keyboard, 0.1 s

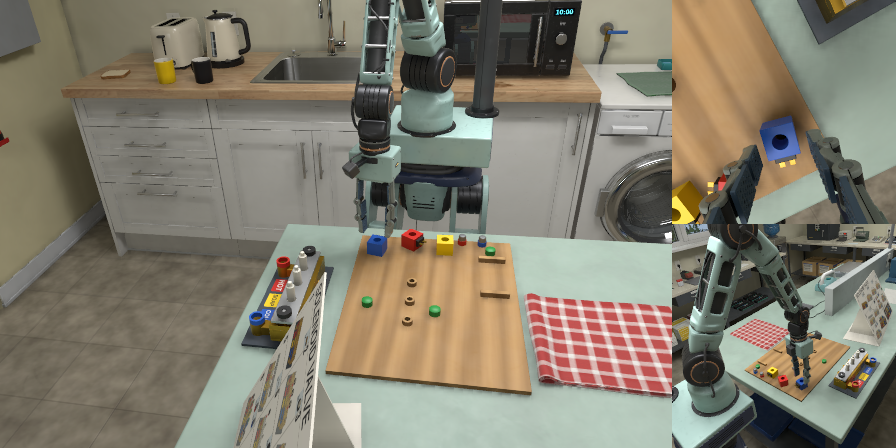R 55 631 1044, -1 100 0, -91 0 41, 48. Base. Camera 709, -3 51 86, 100 5 0

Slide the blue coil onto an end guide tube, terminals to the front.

> d1 f2 s1
